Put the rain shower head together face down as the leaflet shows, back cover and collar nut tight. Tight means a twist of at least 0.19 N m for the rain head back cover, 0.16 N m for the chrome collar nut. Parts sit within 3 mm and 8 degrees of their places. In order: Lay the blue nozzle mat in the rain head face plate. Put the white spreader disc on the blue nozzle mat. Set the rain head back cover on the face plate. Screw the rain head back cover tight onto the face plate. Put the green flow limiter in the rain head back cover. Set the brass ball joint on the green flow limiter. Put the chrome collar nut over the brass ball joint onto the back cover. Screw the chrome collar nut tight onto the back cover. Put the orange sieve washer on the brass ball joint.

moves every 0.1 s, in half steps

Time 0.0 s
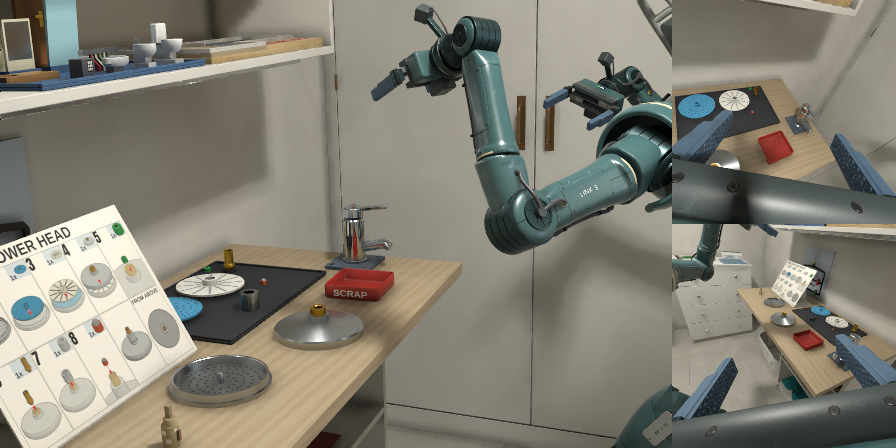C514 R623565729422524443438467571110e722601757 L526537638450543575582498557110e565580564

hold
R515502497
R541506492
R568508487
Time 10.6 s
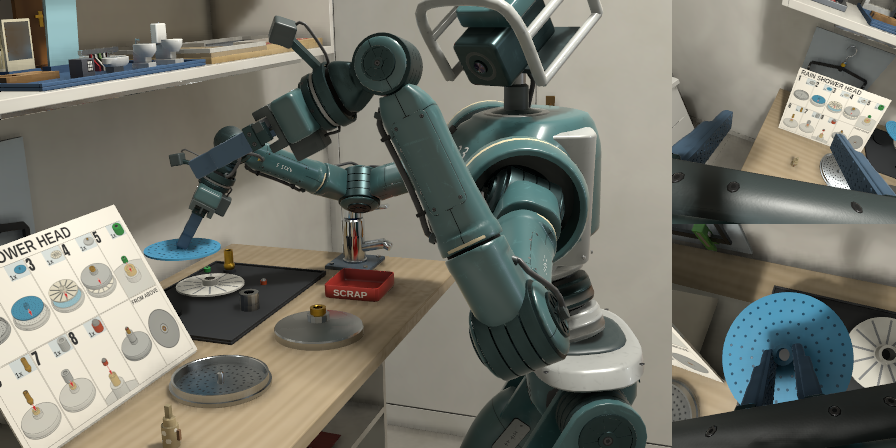C514 R422608653450587495490500599020e508593690 L465537487413543522524498597110e543580457

R600478454500476500500
R602492448500474497500
R599500442500472497500
R591504430498472499500
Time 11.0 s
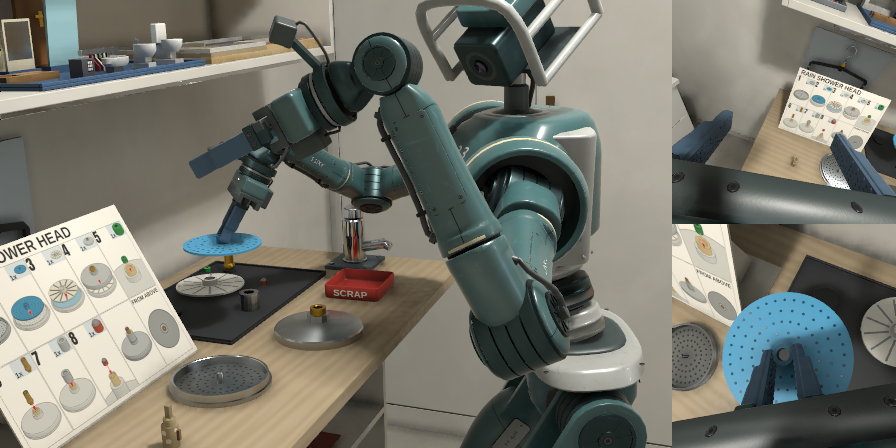C514 R441605644452587487474499596020e515595697 L465537487413543522524498597110e543580457

R581502420498474499500
R566502407498472499500
R553502398500472497500
R536502389501472498500
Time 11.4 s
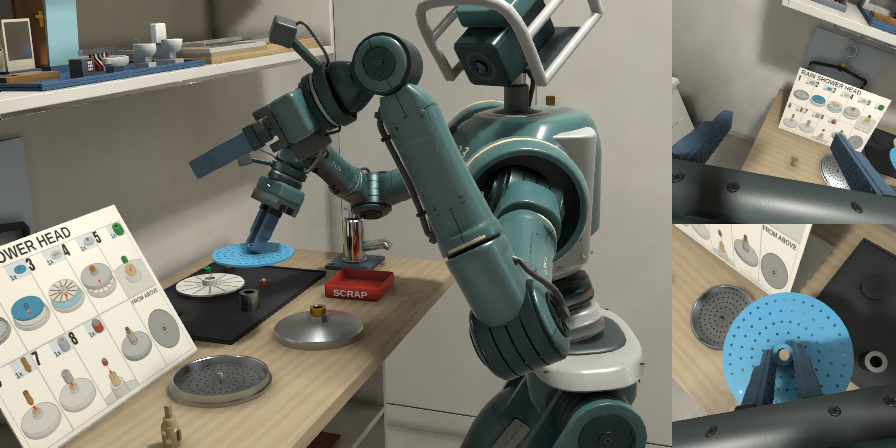C514 R457605626456587478455500589020e512597692 L465537487413543522524498597110e543580457

R521500386500474500500
R508502386500474500500e455508423
R499506387499474502500
R495518388499476502500
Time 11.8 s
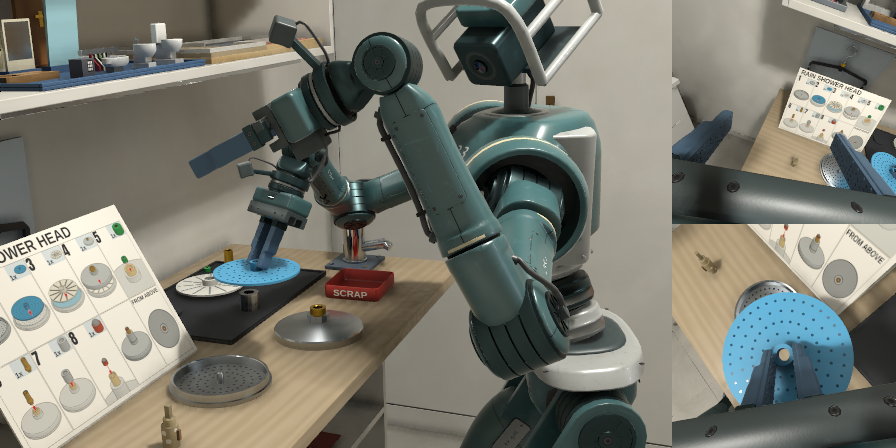C514 R461606599462587469436500577020e502598676 L465537487413544522524498597110e543580457

R494532395499478502500
R494554408498480499500
R494574424498480499500
R495590444499482502500
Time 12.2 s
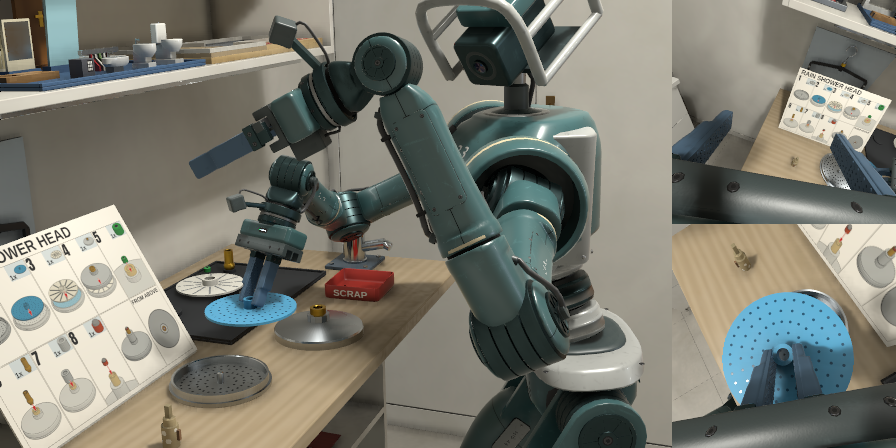C514 R459617579468587463425500566020e499601663 L465537487413544522524498597110e543580457

R497596463499486502500
R499586483500490500500
R500566494500492500500
R500536500
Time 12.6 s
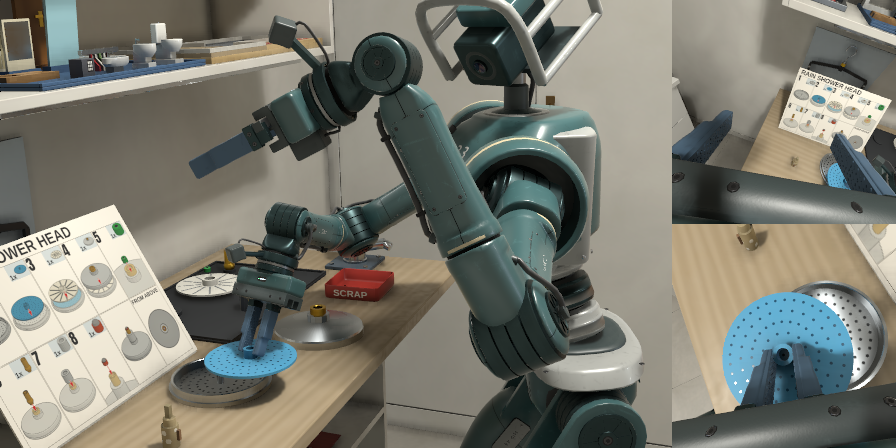C514 R459635574471587460419500559020e503608661 L465537487413544522524498597110e543580457

R502512501
hold
hold
R479500509500498500500
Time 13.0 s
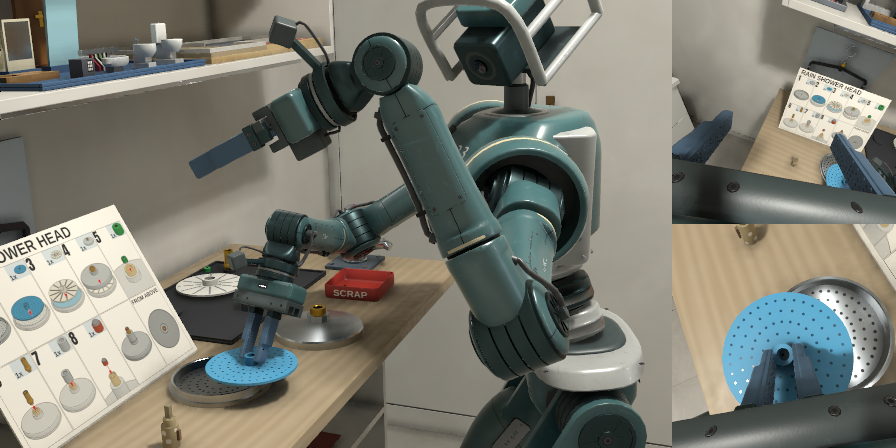C514 R459637574471587460419500558020e503609662 L465537487413543522524498597110e543580457

R456500518500494500500
R444502523500492500500
R447504523500492500500
R459508518499494502500
